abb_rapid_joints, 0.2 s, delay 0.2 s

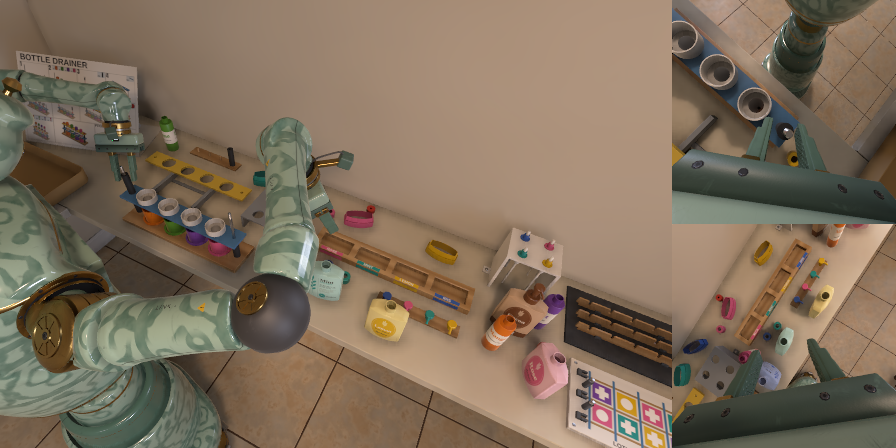R joints 141 54 -117 107 -121 106 44, 505 -326 333, 35 -21 -91, -50 -87 0, 63. L joints 113 70 -115 114 -91 98 -127, 352 286 152, -32 -32 -89, -71 71 0, 32. Torso joints 342. Base. Camera 80 -655 902, 55 39 -74, 65 -76 8
T_ROB_R: MoveAbsJ [140.9,53.6,-116.8,106.7,-120.7,106.4,43.8], vmax, fine, tool0;
T_ROB_R: g_MoveTo 63.0;
T_ROB_L: MoveAbsJ [113.5,69.9,-114.5,114.4,-91.0,98.0,-126.5], vmax, fine, tool0;
T_ROB_L: g_MoveTo 31.8;
Set_torso [341.9];
Set_base [0.0,0.0,0.0];

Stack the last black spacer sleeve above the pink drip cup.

T_ROB_R: MoveAbsJ [141.1,53.6,-116.8,106.6,-120.6,106.6,43.6], vmax, fine, tool0;
T_ROB_L: MoveAbsJ [121.3,69.6,-115.1,114.1,-89.1,104.4,-126.9], vmax, fine, tool0;
Set_torso [340.5];
Set_base [0.0,-0.1,0.0];
